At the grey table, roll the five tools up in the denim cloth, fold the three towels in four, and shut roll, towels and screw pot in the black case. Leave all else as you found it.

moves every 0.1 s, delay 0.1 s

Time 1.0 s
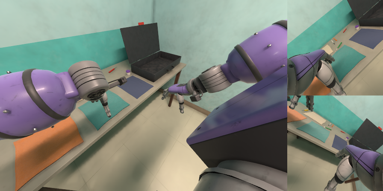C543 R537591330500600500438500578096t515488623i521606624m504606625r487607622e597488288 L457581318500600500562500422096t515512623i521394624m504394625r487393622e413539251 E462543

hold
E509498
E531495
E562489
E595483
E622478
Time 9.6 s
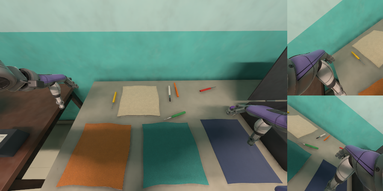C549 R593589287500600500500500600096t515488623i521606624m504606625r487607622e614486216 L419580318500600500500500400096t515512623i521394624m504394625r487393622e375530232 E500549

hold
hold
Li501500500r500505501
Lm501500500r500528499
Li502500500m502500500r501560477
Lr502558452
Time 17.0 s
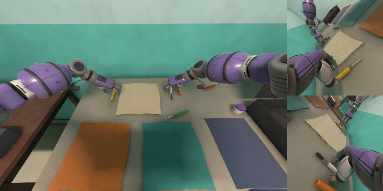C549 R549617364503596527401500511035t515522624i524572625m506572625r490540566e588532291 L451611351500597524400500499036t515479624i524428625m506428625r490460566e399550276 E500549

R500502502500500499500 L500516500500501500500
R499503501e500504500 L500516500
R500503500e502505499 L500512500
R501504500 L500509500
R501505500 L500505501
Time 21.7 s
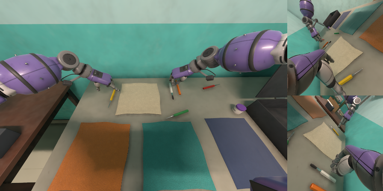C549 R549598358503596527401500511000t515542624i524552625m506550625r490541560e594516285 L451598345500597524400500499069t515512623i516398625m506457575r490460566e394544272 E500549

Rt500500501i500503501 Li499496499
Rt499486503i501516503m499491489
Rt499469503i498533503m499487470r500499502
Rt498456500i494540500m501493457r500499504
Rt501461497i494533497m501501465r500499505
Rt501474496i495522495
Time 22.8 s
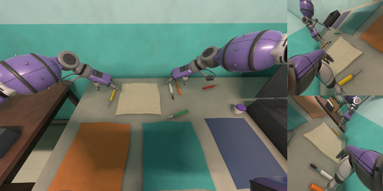C549 R549598358503596527401500511069t515488623i516601625m506543574r490540566e594516285 L451598345500597524400500499072t515512623i515394624m506456574r490460566e394544272 E500549

R500516499e492503506 L500516499e505544497
R500522500499500500500e491508507 L500523499499500500500e507553497
R500522501e492511506 L500523500e508550498
R500520500e494510505 L500520501e509545499
R500515500501500500500e495507503 L500515501e509540500
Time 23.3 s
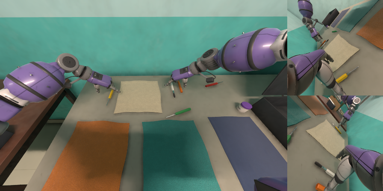C549 R549600356503596527401500511069t515488623i516601625m506543574r490540566e591511286 L451600343500597523400500500072t515512623i515394624m506456574r490460566e397556269 E500549

L500506501501500500500e508528500
Le505513500
L500499500
R500501500
hold
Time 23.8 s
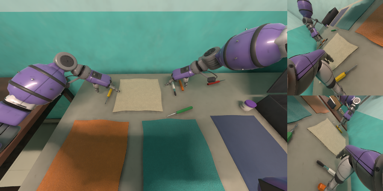C549 R549598355503596527401500511069t515488623i516601625m506543574r490540566e590508286 L451598342500597524400500500072t515512623i515394624m506456574r490460566e400564268 E500549

Rt500502500i499499500 Lt500498501i500507502
R500501501499499500500t500507501i499494500 L500500501499500500500t500493502i500512502
R500501503498499500500t500512501i500490500 L500501502497500500500t500489501i500516498
R500501504497499500500t500513500i500494499e500508502 L500502503496501501500t500487501i500512495
R501502504497499500500t500513495i500497498e501511503 L499502504497501501500t501490500i500510488
R501502504497498500500t500513487i500495490e499510503 L500501504497501500500i501511485
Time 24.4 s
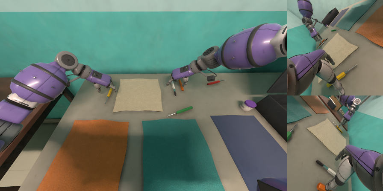C549 R549598356503597525400501510052t515499624i515590626m506543574r490540566e589510287 L451599343500598520400500500053t514502625i515412623m506456574r490460566e401564269 E500549

R500502504497498500500t500512484i500489483e498511504 L500501503497501500500t500498497i501510488
R500502505497499500500t501509488i501490484e499513504 L499502503496501500500t500495493i501510494
R501502505497499501500t501511494i501490491e498511503 L500502504496501500500t500489485i501509499
R500501504498499501500t501510497i501490497e499511503 L500501503497501500500t501489484i501505500e505498505
R500501504498498500500t501506499i501494499e499513503 L500502503497501500500t501490488i501503500e506499506
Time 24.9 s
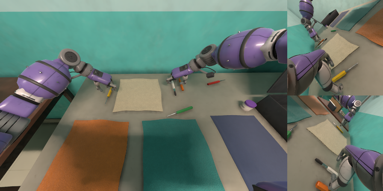C549 R549599358502598519400500507027t516518608i516577608m506543574r490540566e588516289 L451599344500599514400500502032t516490618i517429608m506456574r490460566e405563273 E500549

R501502504497498500500t500501500i500495500e498515503 L500502503497501500500t501491495i500501500
R500502504497499500500t500499500i500498500e499515502 L499501504497501501500t501492499
R499502504497499500500e498517503 L499501504496501501500t499500500i500503499m500500499r500500499
R500501504497498500500e498519502 L500501503496501500500t499504500i500501500m501500500r500500501
R499501504497498501500t500502499i501497499m500500499r500500499e497521502 L500502503497501500500t500498500m500500501
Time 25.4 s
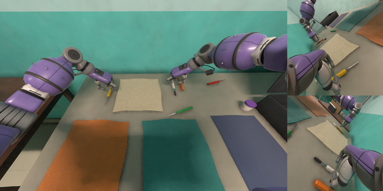C549 R549600360501599514400501504018t517523607i517569608m506543574r490540566e588524290 L450600346500600508400499504018t517477607i517432608m506456574r490460566e408561277 E500549

R500502504497499500500t500503500i500499500m500501500r500500501e497525502 L499502503497501500500t501498499i500501499m500500501r500500501
R502501503i500498499r500500499e499519500 Lt501499500i500499500
Ri499501500m500500501r500500501e500507500 Lt501498500
Ri500501500 Lt500498500i500502500m500500499r500500499
L500501500t500499500i500499500
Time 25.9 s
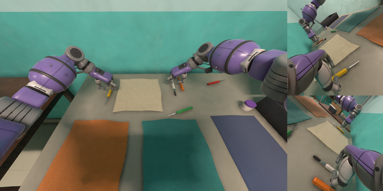C549 R550601361501599510400501502014t517526606i517567607m506544574r490540566e587534290 L450601347500600504400500505018t517477607i517432608m506457575r490460566e411560280 E500549

Lt500498500i500499500
R500505500e500504501 L500505500t500499500i500499500e506512501
R500512500e500508502 L500512500499500500500m500500501e511526501
R500517500499500500500e500510503 L501517500r500500501e513532501
R500513500e500507502 L500513500e511527501
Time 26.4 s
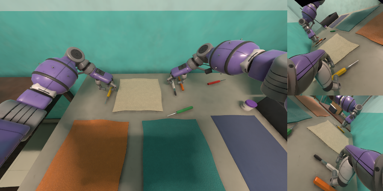C549 R549602361501599510400501502014t517526606i517568607m506544575r490540567e587533291 L450602346500600503400500505015t517474606i517432608m506457574r490460566e413564280 E500549

Re501502501 L500506500e509518501
R500501500501500500500 L500501500501500501500e505507500
Le502501500
R500501500
L500501500
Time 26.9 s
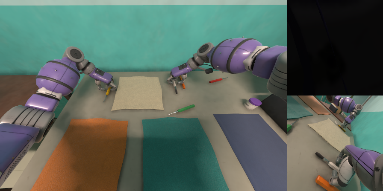C549 R549601360501599511400501502014t517526606i517568607m506544575r490540567e587531290 L450601346500600504400499505015t517474606i517432608m506457575r490460566e417568279 E500549

hold
R500501500 L500501500
R500503500 L500503500
R500505500 L500505500500500499500
R500505500500500501500 L500505500
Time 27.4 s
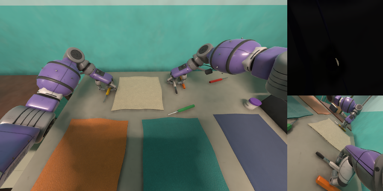C549 R549602360501599511400501502014t517526606i517568607m506544575r490540567e587531290 L450602346500600504400499505015t517474606i517432608m506457575r490460566e417568279 E500549

R500504500 L500504500
R500504500e500506500 L500504501
R500503500e500506501
L500501500
Ri500500501
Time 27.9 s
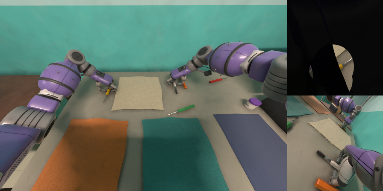C549 R549604360500599511400500502014t517526606i517568607m506544575r490540567e587534290 L450604346500600504400500505015t517474606i517432607m506457575r490460566e417569279 E500549

hold
Rt501502500i500499501 Lt500498500i500501501
Rt501505500i501495500 L500501500t500495500i500504501
R500502500i500495500 Li500505500
Ri500495500 L500502500i500505500
Ri500496501 Lt500498500i500505500
Rt500501500i501496501 Li500504501
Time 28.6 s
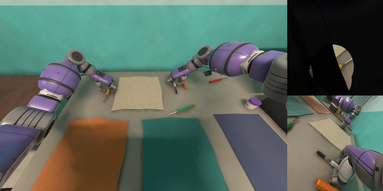C549 R549604360500599511400500502007t518531606i518563607m506543574r490540567e587534290 L450604346500600504400500505008t517470606i518437607m506457575r490460566e417569279 E500549

Rt500502500i501496501 Lt500498500i500504501
Rt500503500i500498500 Lt500497500
Rt500501499i500499499m500500499r500500499 Lt500500499i500501499m500500499r500500499
Rt500502498i500497498m500500497r500500497 Lt501498498i501503498m500500497r500500497
hold
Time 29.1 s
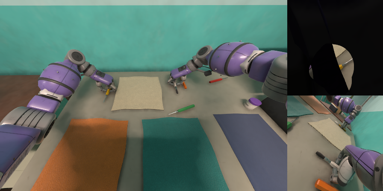C549 R549604360500599511400500502004t518532607i518560608m506543574r490540566e587534290 L450604346501600504400500505005t517468607i518440608m506457574r490460566e417569279 E500549

Rt500503498i500496499m500500497r500500497 Lt501496499i501504499m500500497r500500497
Rt500503499m500500497r500500497 Lm500500497r500500497
Rm500500497r500500497 Lm500500497r500500497
Rm500500497r500500497 Lm500500497r500500497
Lm500500497r500500497
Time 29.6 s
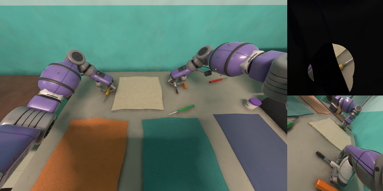C549 R549604360500599511400500502004t518533606i518560607m506544569r490540561e587534290 L450604346501600504400500505004t518467606i519441607m506456569r490460561e417569279 E500549

Rm500500497r500501498
Lm500500497r500499498
R500498500 L499498500
R500494500m500501498r500501499 L499495500
R500491501 L500491500m500499499r500498499
